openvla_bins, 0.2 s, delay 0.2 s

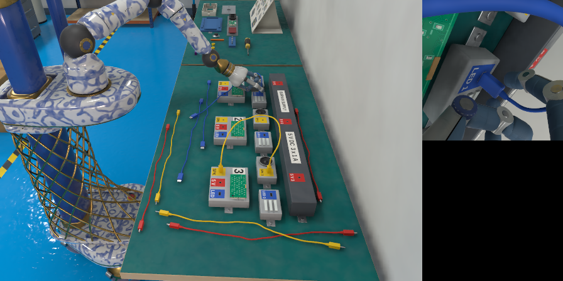R 206 -220 1482, 82 46 33, 57 -64 -52, 34, tips 0 29 102, 20 11 146, -19 12 147. Base. Camera 780, -2 -80 -61

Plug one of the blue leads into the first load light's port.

128 126 127 128 128 128 60 128 128 128 128 128 128 128 128 128 128 128 128
